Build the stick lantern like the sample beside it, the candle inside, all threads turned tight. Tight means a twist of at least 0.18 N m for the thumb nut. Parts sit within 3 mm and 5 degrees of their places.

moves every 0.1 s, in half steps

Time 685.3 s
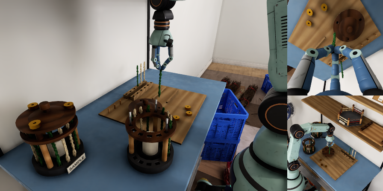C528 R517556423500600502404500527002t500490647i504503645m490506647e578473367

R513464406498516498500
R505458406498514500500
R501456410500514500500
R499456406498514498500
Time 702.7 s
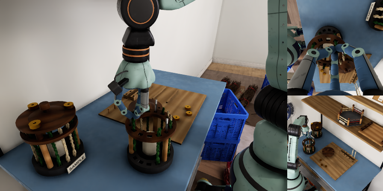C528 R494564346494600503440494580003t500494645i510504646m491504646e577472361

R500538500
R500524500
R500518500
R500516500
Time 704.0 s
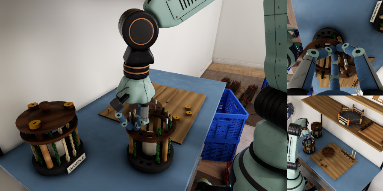C528 R494572346494600503440494580005t500493646i512505646m489504646e574473360

Rt500495500i504503500m496502500
Rt500492501i505504500m495504500
Rt500493501i502503500m497503500
hold
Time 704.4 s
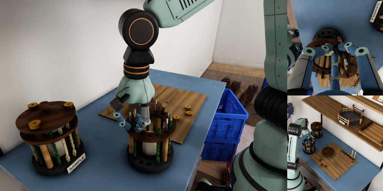C528 R494572346494600503440494580018t500484646i516508646m485508646e574473360

R500498500t500496500i501502500m498502500
R500482500t500497500
R500462500
R500452504
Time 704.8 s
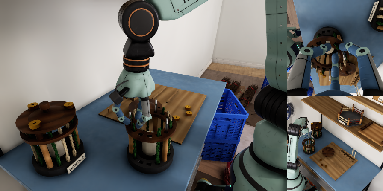C528 R494566346494600503440494580022t500481646i517510646m484509646e576472360

R500454510500502500500t500499500
R501472526500506500500
R499488548500512500500
R498500572500516500500
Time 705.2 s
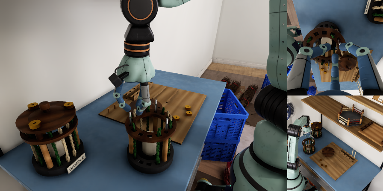C528 R494561354494600503445494583023t500480646i517510646m483509646e579472361

R499504588500520502500
R499504600500524502500
R499504604500524500500
R497504604500524500500
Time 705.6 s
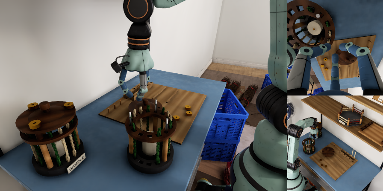C528 R494562376494600503460495592023t500480646i517510646m483509646e579472363

R497504604502524500500
R499504602502524500500
R497504602502524502500
R497504602500524502500
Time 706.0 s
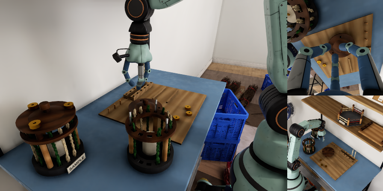C528 R494563398494600504478495597023t500480646i517510646m483509646e575473365

R497504606500524500500
R499504606502524500500
R499504602502524500500
R499504602502524502500
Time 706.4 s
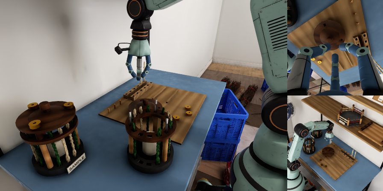C528 R494564421495600504496496600023t500480646i517510646m483509646e568477372

R497506602502522502500
R497504604500524500500
R499504604500524500500
R499504604502524502500
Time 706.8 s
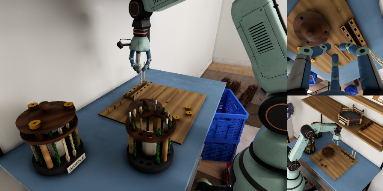C528 R494564444495600505514496599023t500480646i517510646m483509646e560483383

R499504604502524502500
R497504602500524500500
R497506604500524500500
R499506604502524502500
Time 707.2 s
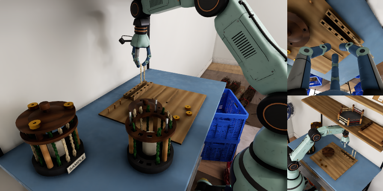C528 R494565467495600505532497595023t500480646i517510646m483509646e554494397

R499504600502522502500
R499504594500520502500
R496504582500518500500
R498506558502514500500
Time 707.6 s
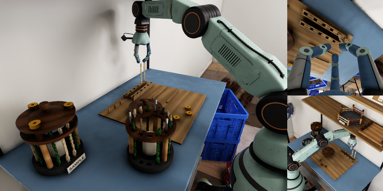C528 R494566487496600505546497589023t500480646i517510646m483509646e549512413

R499506534502508502500
R500502514502504502500
hold
R498500500
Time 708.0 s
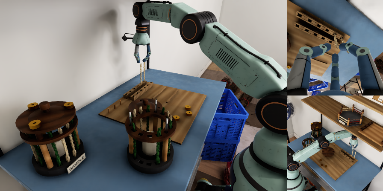C528 R494567489495600506548497587023t500480646i517510646m483509646e548517417

hold
hold
R500512500
R500524498
